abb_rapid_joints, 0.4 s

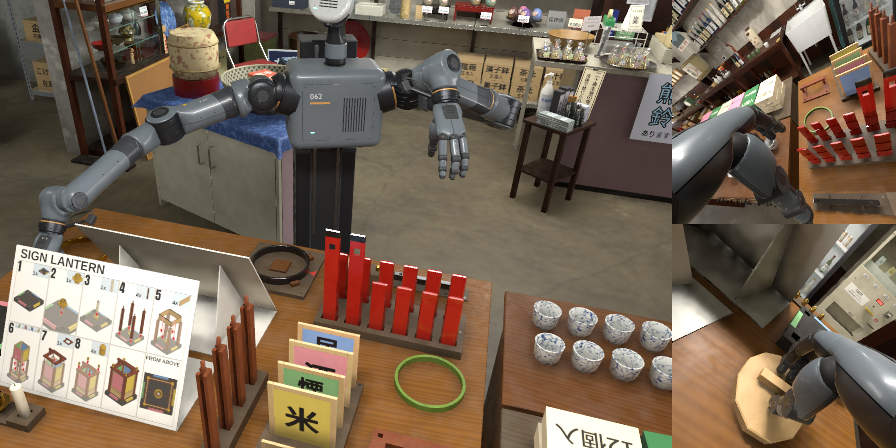R joints 10 76 -19 47 103 -37 -26, 450 -783 33, 4 -2 -100, 94 -34 5, 30, tips 17 24 123, 26 70 124, 6 70 125, -13 40 66. L joints 61 66 -32 125 66 -98 62, 550 168 385, 0 0 -100, -100 0 0, 96, tips 17 13 122, 29 -106 123, 6 -107 125, -18 -107 121. Torso joints 662. Base. Camera 1705 -301 938, -84 16 -51, 17 98 4
T_ROB_R: MoveAbsJ [10.2,76.2,-19.3,47.1,103.3,-36.9,-26.4], vmax, fine, tool0;
T_ROB_R: g_MoveTo 29.7;
T_ROB_R: Set_thumb [16.6,24.0,123.2];
T_ROB_R: Set_index [25.7,70.4,124.3];
T_ROB_R: Set_middle [5.6,69.9,124.7];
T_ROB_R: Set_ring [-13.1,40.4,66.4];
T_ROB_L: MoveAbsJ [61.4,66.2,-31.7,124.9,66.3,-98.2,61.7], vmax, fine, tool0;
T_ROB_L: g_MoveTo 96.0;
T_ROB_L: Set_thumb [16.9,12.7,122.0];
T_ROB_L: Set_index [29.1,-106.0,123.5];
T_ROB_L: Set_middle [5.6,-106.9,124.6];
T_ROB_L: Set_ring [-18.0,-107.0,121.0];
Set_torso [661.7];
Set_base [0.0,0.0,0.0];

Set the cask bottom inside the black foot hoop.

T_ROB_R: MoveAbsJ [10.6,75.9,-19.3,46.6,103.2,-37.1,-26.8], vmax, fine, tool0;
T_ROB_R: g_MoveTo 16.6;
T_ROB_R: Set_thumb [16.7,30.2,123.7];
T_ROB_R: Set_index [24.5,62.9,124.9];
T_ROB_R: Set_middle [5.6,62.0,124.8];
T_ROB_R: Set_ring [-13.2,40.4,66.5];
T_ROB_L: MoveAbsJ [61.6,66.0,-31.8,124.8,66.3,-98.3,61.7], vmax, fine, tool0;
